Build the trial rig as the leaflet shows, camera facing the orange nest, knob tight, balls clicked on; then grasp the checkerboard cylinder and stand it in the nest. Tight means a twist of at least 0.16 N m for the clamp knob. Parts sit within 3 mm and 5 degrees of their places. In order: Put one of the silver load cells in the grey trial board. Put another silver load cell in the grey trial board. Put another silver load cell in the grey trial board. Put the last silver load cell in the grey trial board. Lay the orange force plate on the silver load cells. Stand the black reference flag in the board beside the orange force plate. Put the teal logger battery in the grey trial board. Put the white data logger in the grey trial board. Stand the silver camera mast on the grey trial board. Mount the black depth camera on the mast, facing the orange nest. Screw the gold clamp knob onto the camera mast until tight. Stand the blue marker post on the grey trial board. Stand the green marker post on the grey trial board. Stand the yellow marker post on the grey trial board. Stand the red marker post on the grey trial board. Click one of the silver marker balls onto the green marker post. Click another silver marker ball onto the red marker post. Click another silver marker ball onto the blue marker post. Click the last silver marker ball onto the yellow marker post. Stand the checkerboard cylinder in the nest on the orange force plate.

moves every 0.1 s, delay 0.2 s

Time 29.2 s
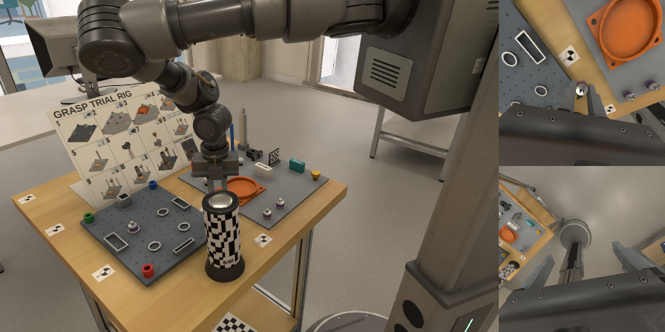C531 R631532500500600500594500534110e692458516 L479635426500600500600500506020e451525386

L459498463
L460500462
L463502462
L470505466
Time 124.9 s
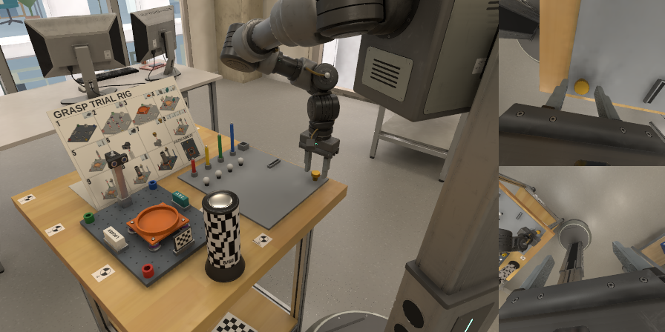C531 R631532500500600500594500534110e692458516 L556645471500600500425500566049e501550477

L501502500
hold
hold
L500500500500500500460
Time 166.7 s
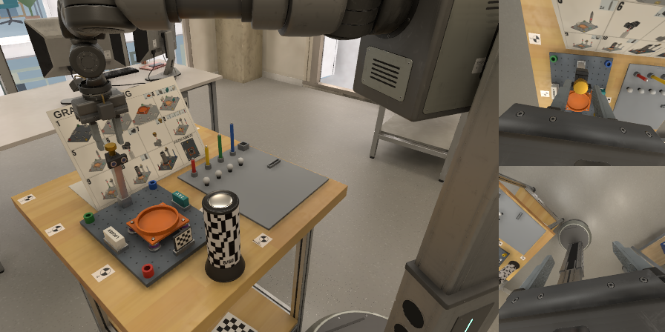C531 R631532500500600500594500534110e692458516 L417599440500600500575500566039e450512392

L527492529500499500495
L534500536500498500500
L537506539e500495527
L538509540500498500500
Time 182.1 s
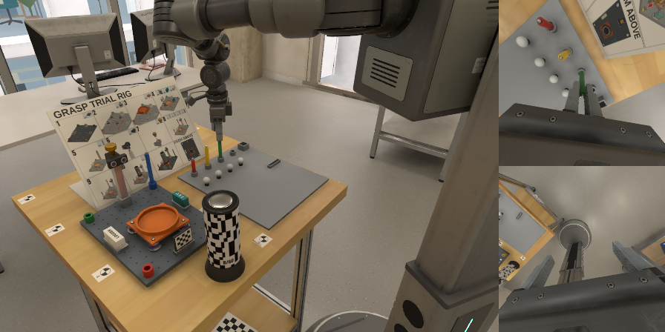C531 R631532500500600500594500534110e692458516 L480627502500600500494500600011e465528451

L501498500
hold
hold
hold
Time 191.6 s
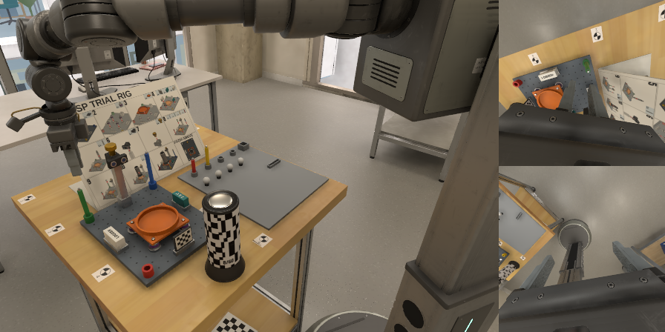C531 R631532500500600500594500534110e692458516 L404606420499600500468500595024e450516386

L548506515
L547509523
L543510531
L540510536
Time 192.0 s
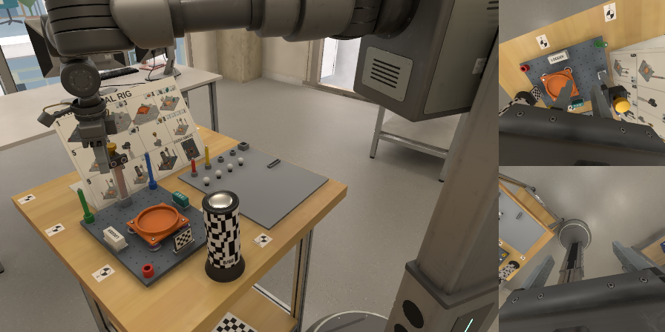C531 R631532500500600500594500534110e692458516 L425606422499600500468500595034e453517374

L537510540
L534510541e491495537
L531510544
L529509546
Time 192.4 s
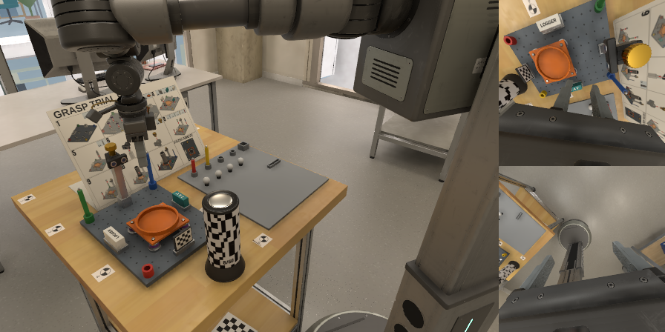C531 R631532500500600500594500534110e692458516 L439609435500600500468500595034e451516381

L528510546
L526510546
L525510547e503501552
L524510548e507500554
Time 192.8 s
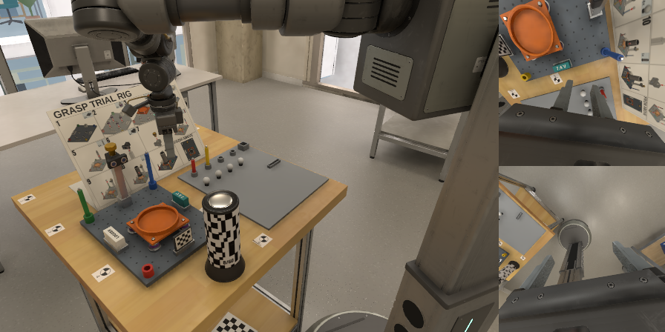C531 R631532500500600500594500534110e692457516 L453614456500600500468500595034e450516406

L522509548
L521510547
L518512541
L515513534
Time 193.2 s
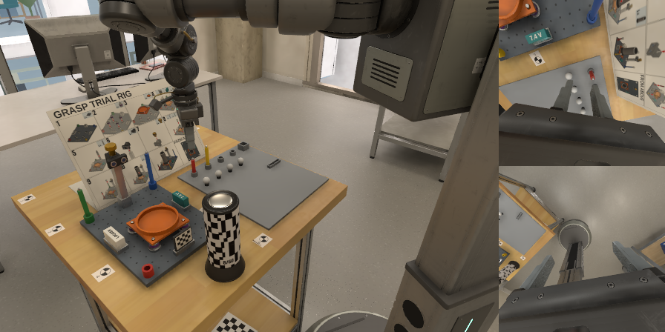C531 R631532500500600500594500534110e692458516 L462618474500600500468500595034e452516423

L510514524
L506512515
L502508507
L501505502
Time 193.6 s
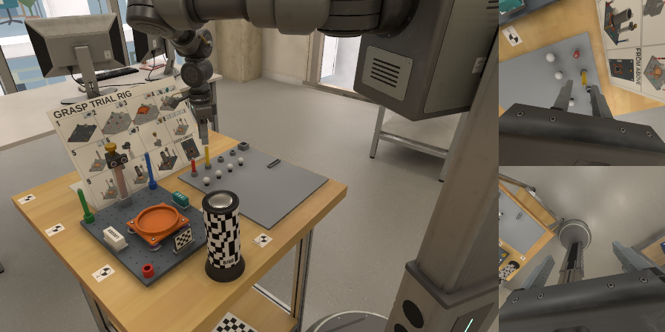C531 R631532500500600500594500534110e692458516 L469624489500600500468501595034e458521439

hold
hold
hold
L499505499
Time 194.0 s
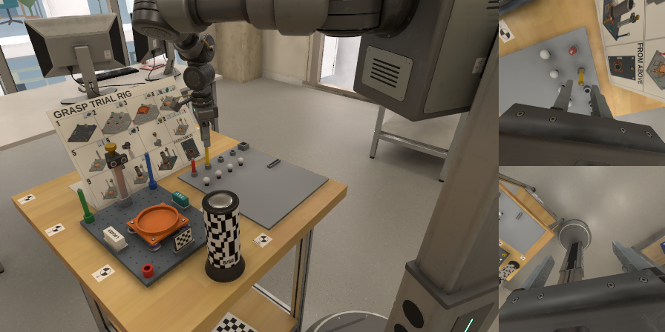C531 R631532500500600500594500534110e692458516 L469626490500600500468500595034e459522441

L499511498
L499517498
L499520498
L499518499
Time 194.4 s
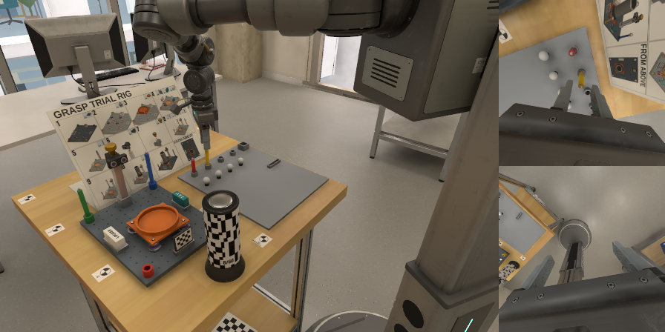C531 R631532500500600500594500534110e692458516 L469629490500600500468500595034e459524441

L500513500
L501507500
L501504500
hold
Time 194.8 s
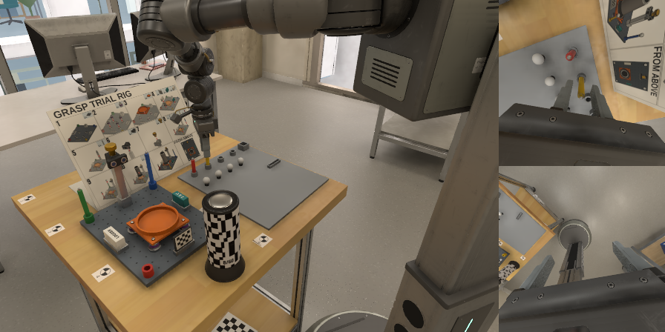C531 R631532500500600500594500534110e692458516 L469636490500600500468500595034e461529442

hold
L500500500500499500466
hold
hold
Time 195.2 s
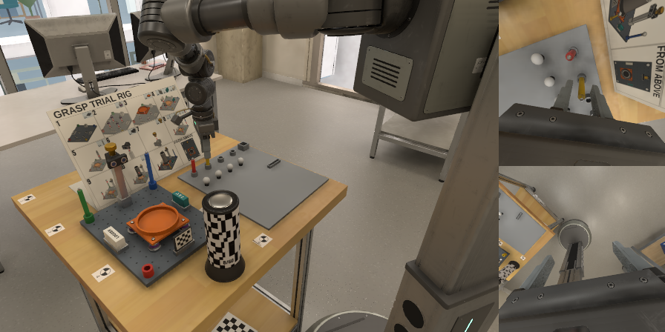C531 R631532500500600500594500534110e692458516 L469637490500600500468500595034e461529442

hold
hold
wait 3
L500493500
L500487500
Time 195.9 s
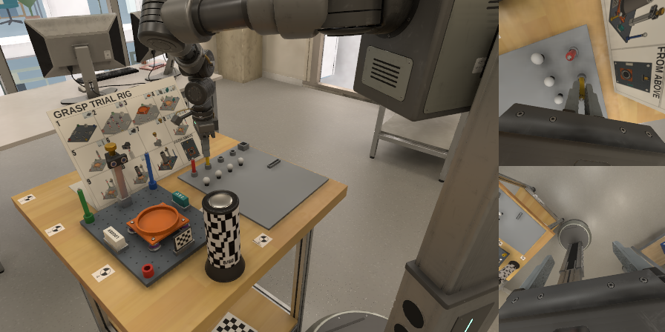C531 R631532500500600500594500534110e692458516 L469637490500600500468500595011e461529442

L500483500
L501485499e497489497
L500489500e498491498
L500494499e499495499
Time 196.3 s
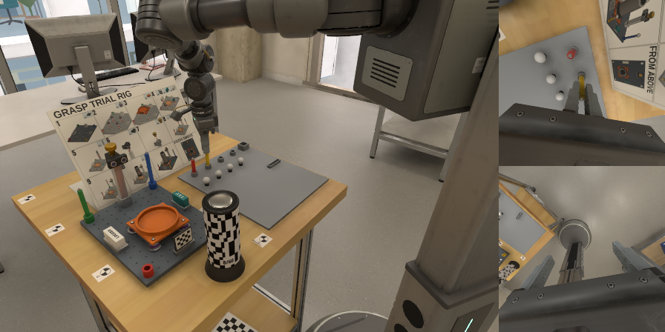C531 R631532500500600500594500534110e692458516 L469632490500600500468500595011e460527441

L500497500e500497500
hold
hold
hold
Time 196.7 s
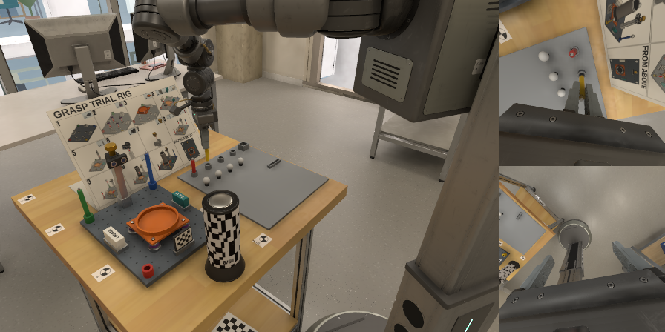C531 R631532500500600500594500534110e692458516 L469629490500600500467500595011e459524441

L501495495
L502491488
L505489474
L507490460
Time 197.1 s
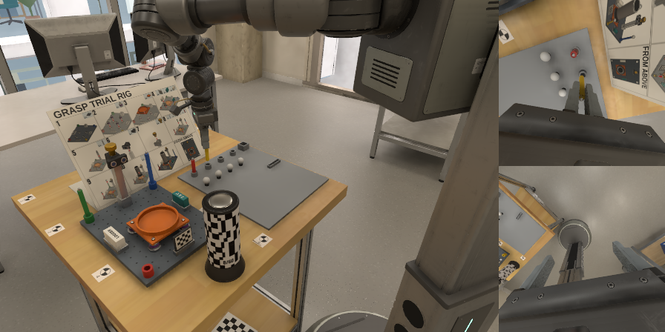C531 R631532500500600500594500534110e692458516 L469628488500600500467500595011e459523440

L508492451
L509495448
L509497446e490496456
L510497446e493496457
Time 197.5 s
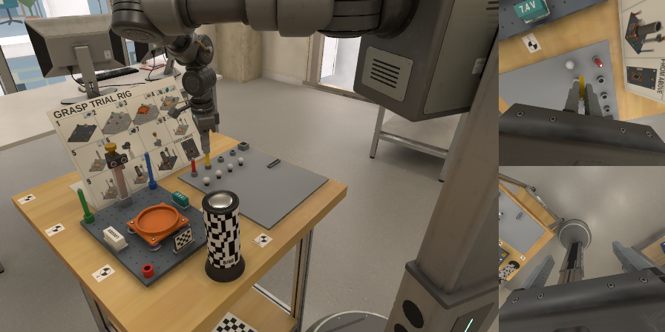C531 R631532500500600500594500534110e692458516 L472624469500600500467500595011e452521422

L510497448
L510497447
L509497447
L509497447
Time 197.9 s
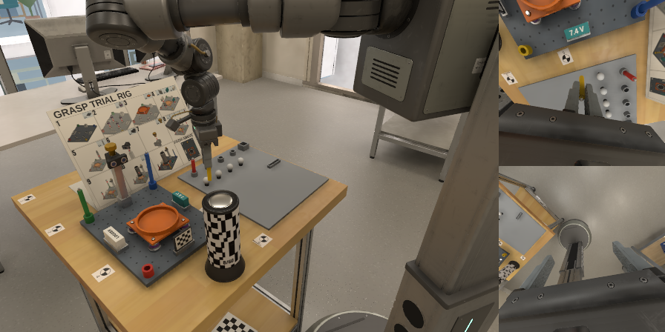C531 R631532500500600500594500534110e692458516 L475623449500600500468500595011e450520408

L509499448
L509501450
L508504459
L506508468
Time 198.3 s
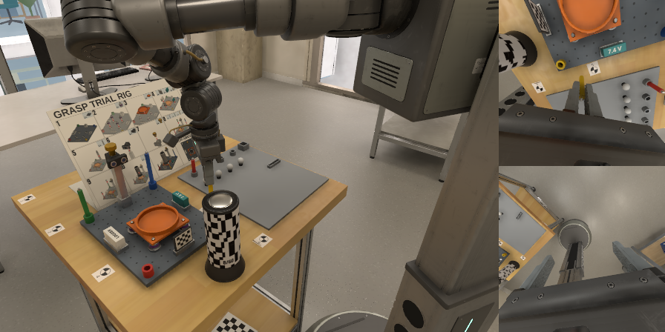C531 R631532500500600500594500534110e692458516 L479622427500600500468500595011e451520386

L503511481
L501512492
L500510498
L500506499
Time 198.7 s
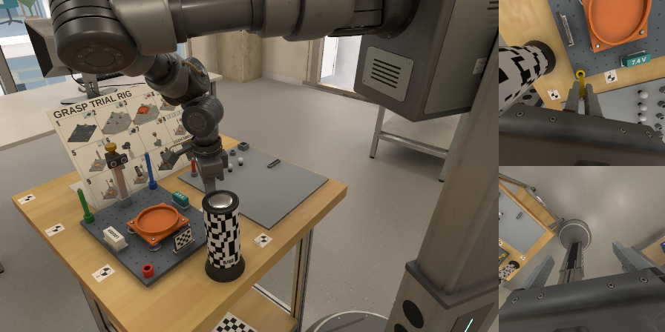C531 R631532500500600500594500534110e692458516 L481627415500600500468500595011e453520374

hold
hold
hold
hold
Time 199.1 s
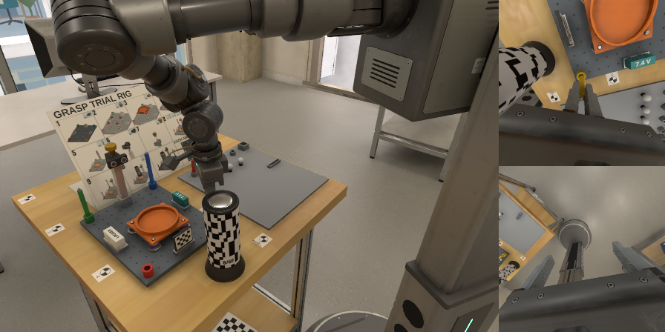C531 R631532500500600500594500534110e692458516 L481628415500600500468500595011e453520374

L500504501
L501507500
L501507500
L500505500
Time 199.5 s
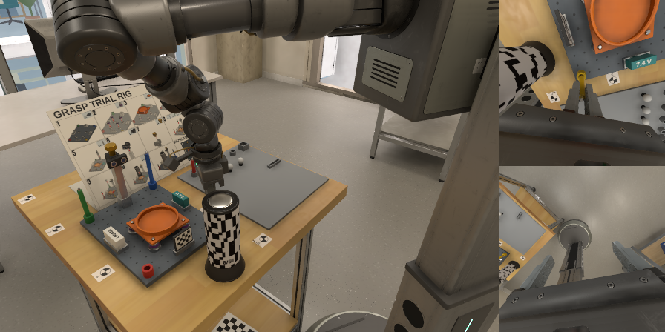C531 R631532500500600500594500534110e692458516 L481629415500600500467500595011e453521375

hold
hold
hold
L501504500
L500508500
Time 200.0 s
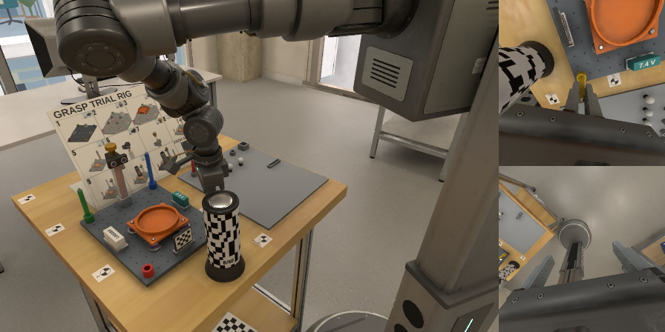C531 R631532500500600500594500534110e692458516 L481631415500600500468500595011e453521376

L500509500
L500507500
L500505500
L501503500
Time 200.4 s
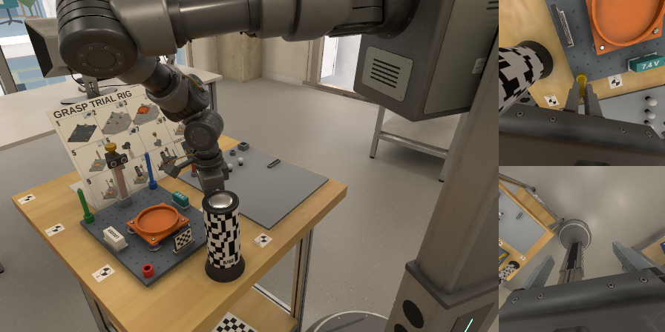C531 R631532500500600500594500534110e692458516 L481634415500600500467500595011e452522378

hold
hold
hold
L500502500500500500514
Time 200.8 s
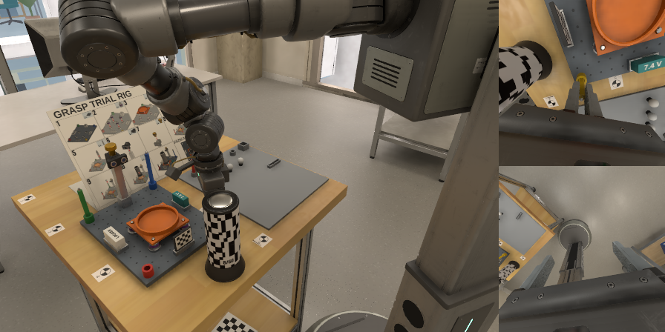C531 R631532500500600500594500534110e692458516 L481635415500600500467500595011e452523379

L500502500500500500513
hold
hold
hold
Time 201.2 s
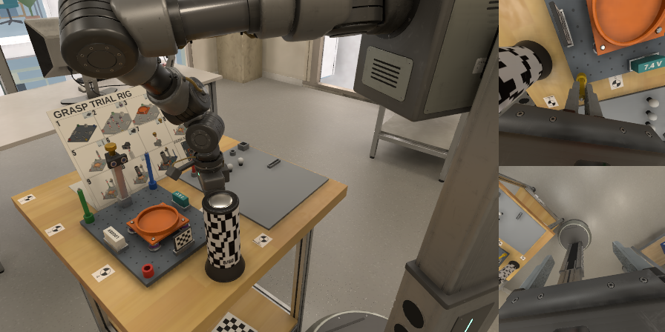C531 R631532500500600500594500534110e692458516 L481635415500600500467500595015e452523379

hold
hold
hold
hold
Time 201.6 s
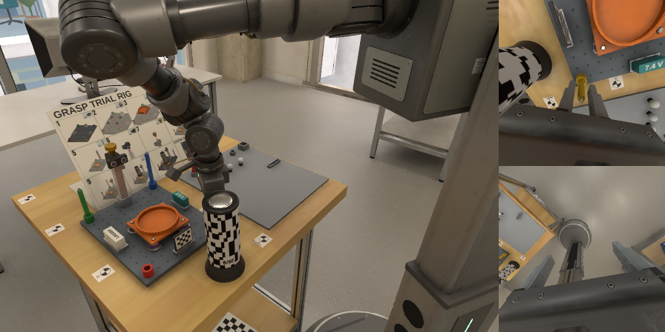C531 R631532500500600500594500534110e692458516 L481635415500600500467500595024e452523379

L500493500
L500485500
L500478500
L500474501
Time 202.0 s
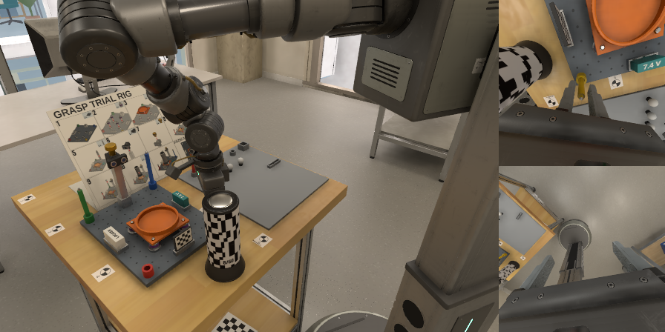C531 R631532500500600500594500534110e692458516 L481633415500600500468500595024e452522378

L498478506
L495484514500500500510
L490490529
L485494542
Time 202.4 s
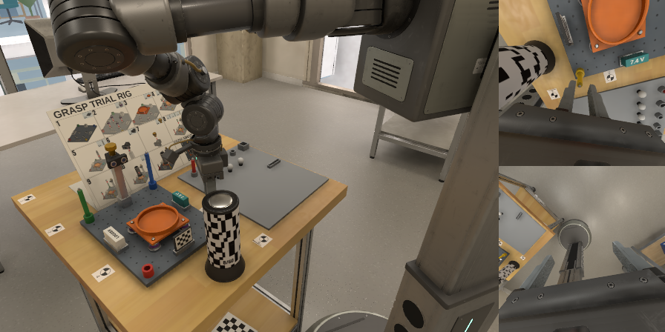C531 R631532500500600500594500534110e692458516 L481624416500600500467500595024e453520373

L483499549
L483502551
L483503551
L483502550
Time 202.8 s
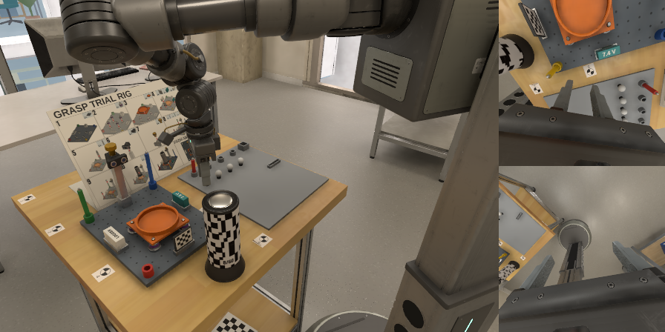C531 R631532500500600500594500534110e692458516 L475622434500600500468500595034e451520385

L483502549
L483503549
L483505550
L484506548
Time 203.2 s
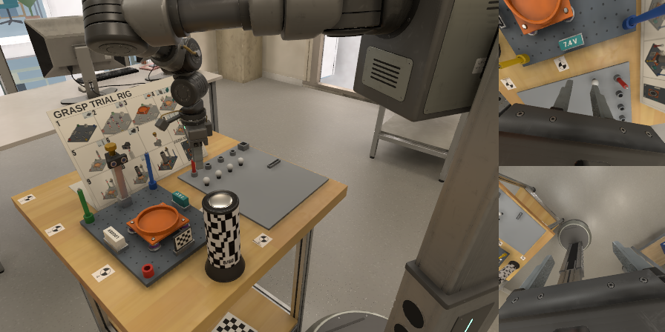C531 R631532500500600500594500534110e692458516 L468623455500600500467500595034e450522404

L486508542e507503538
L488511534
L491512523
L495512512
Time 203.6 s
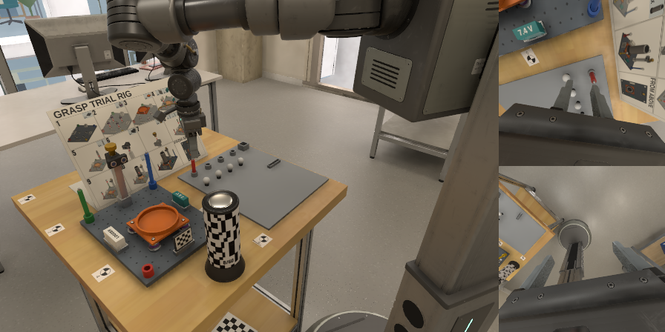C531 R631532500500600500594500534110e692458516 L461626474500600500468500595034e452524422

L498509505
L499505501
L500502500
hold
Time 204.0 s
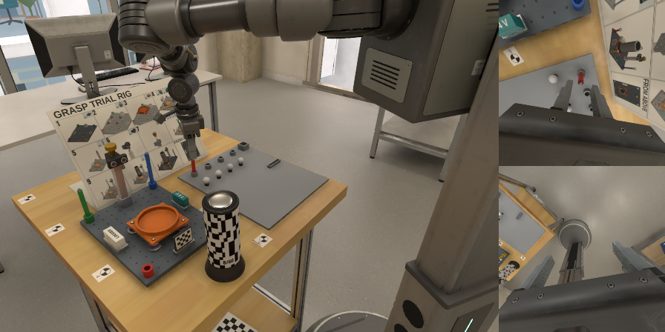C531 R631532500500600500594500534110e692458515 L459631479500600500467500595034e455527429

hold
L501500500500501500500
hold
hold
L500504499
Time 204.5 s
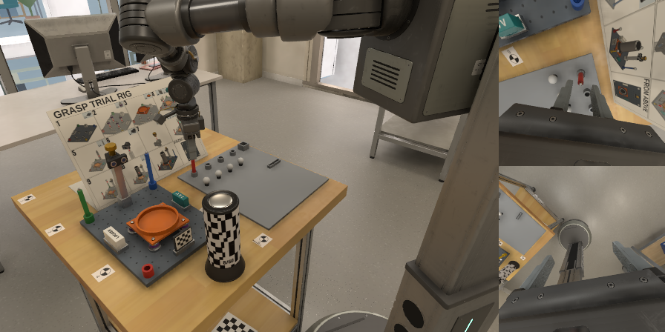C531 R631532500500600500594500534110e692458515 L460631479500600500468500595034e455527429

L500510499
L501517499
L501521499
L500518499
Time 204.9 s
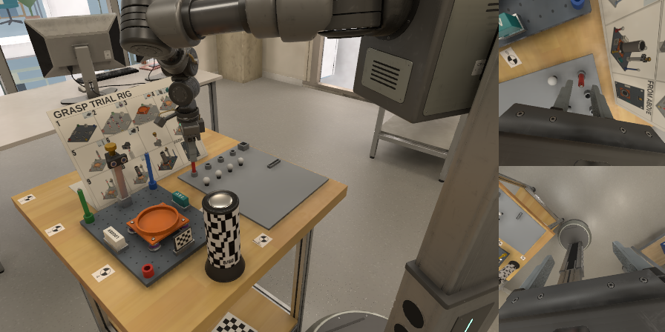C531 R631532500500600500594500534110e692458515 L460634479500600500468500595034e455529429

L499513500
L500507500
L501504500
hold
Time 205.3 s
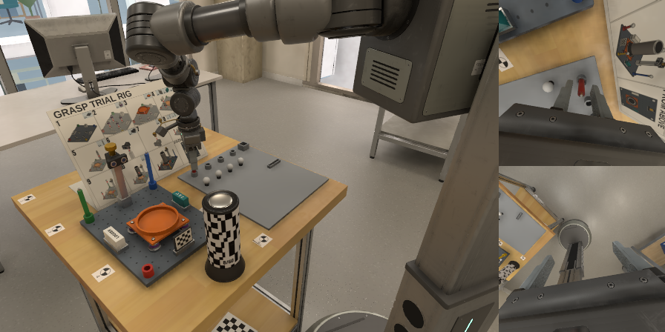C531 R631532500500600500594500534110e692458515 L459641479500600500468500595034e457533431

hold
L500499500500500500466
hold
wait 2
L500500500
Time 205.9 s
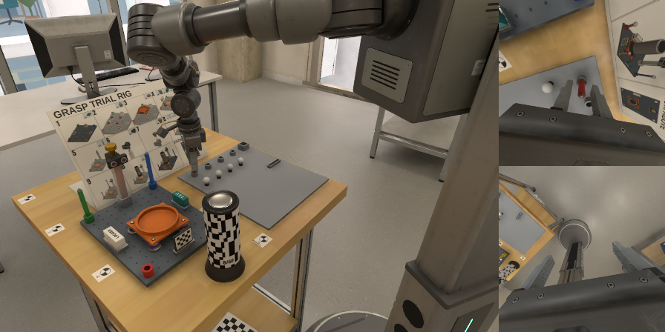C531 R631532500500600500594500534110e692458515 L460641479500600500468500595033e457534431

hold
hold
hold
L500493500
L500487500
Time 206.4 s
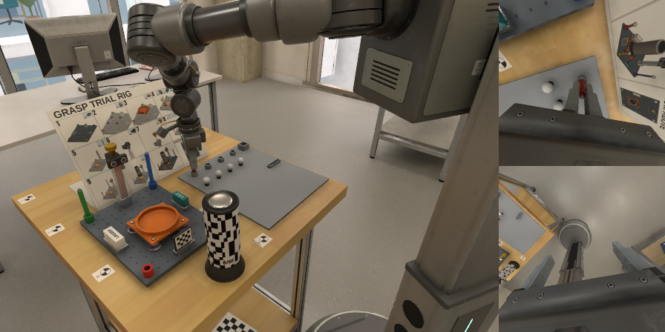C531 R631532500500600500594500534110e692458515 L460641479500600500468500595011e457534431

L500484500
L500485499
L500488500
L500494500
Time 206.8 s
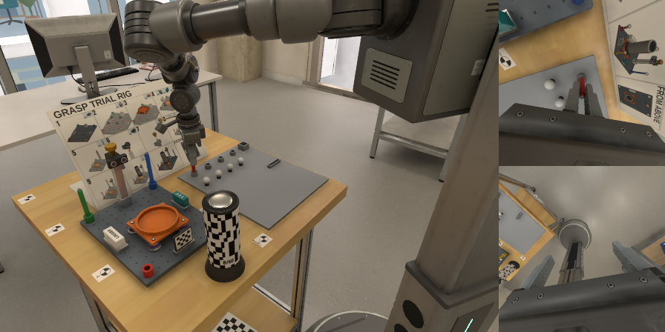C531 R631532500500600500594500534110e692458515 L460637479500600500468500595011e456531430

hold
hold
hold
hold
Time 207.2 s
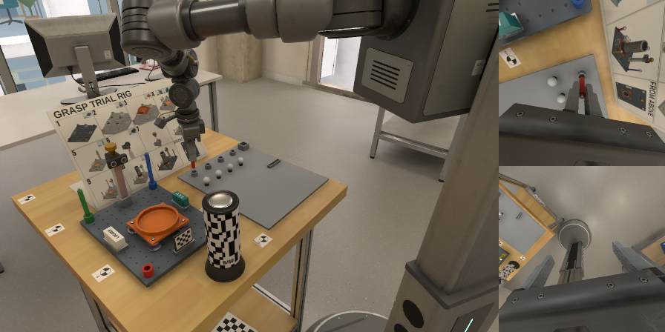C531 R631532500500600500594500534110e692458515 L460634479500600500468500595011e455530429

L500492497
L500485493
L498480481
L497481466e490484465
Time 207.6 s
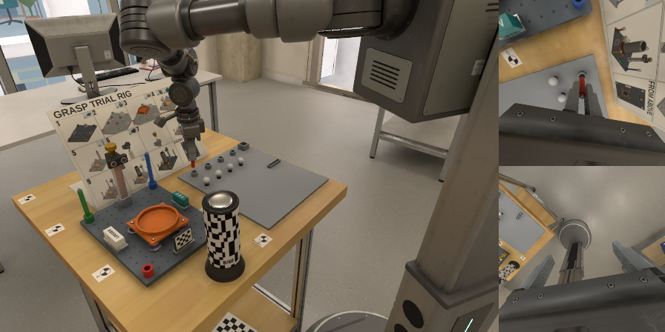C531 R631532500500600500594500534110e692458515 L459632478500600500468500595011e455529429

L495486453
L495493446
L495498443
L495499443
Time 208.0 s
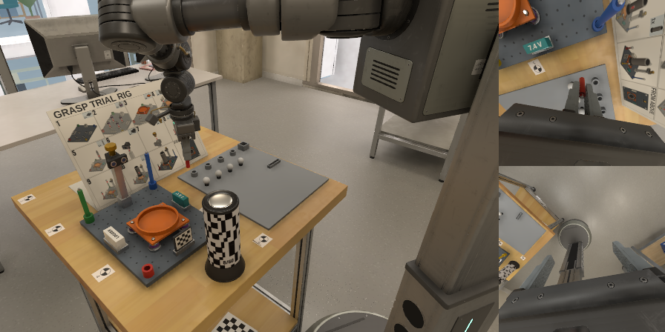C531 R631532500500600500594500534110e692458516 L458625463500600500468500595011e451523415

L495500444
L495499444
L495499444
L495500443
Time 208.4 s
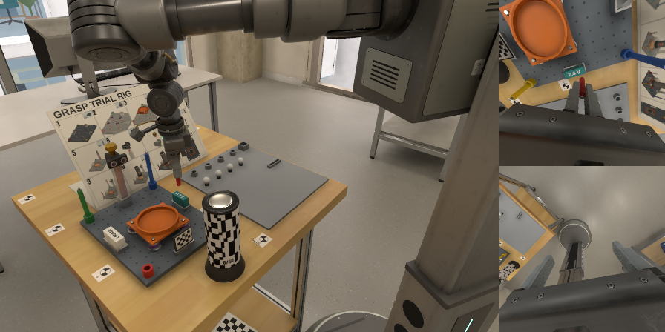C531 R631532500500600500594500534110e692458516 L455625439500600500468500595011e450522392

L495500443
L495499444
L494499444
Re500500501 L495500444e522490455
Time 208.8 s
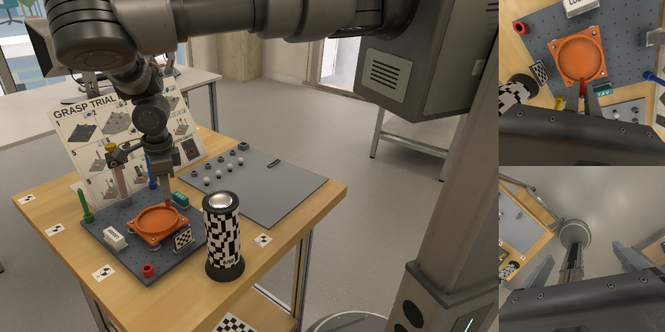C531 R631532500500600500594500534110e692458516 L453625415500600500468500595011e454519370

L495501444e523492457
L495503445
L495507452
L497512461
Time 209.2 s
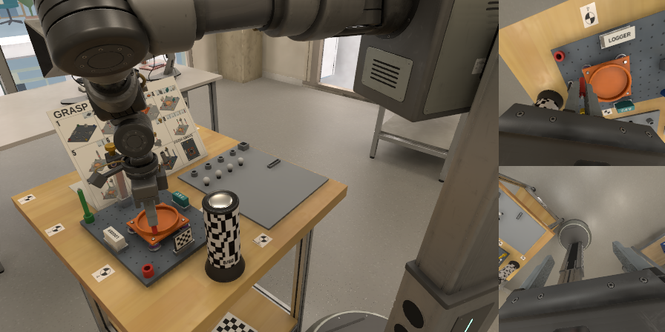C531 R631532500500600500594500534110e692458516 L450625392500600500468500595011e463514351

L497515477
L498515490
L499511497
L500506500
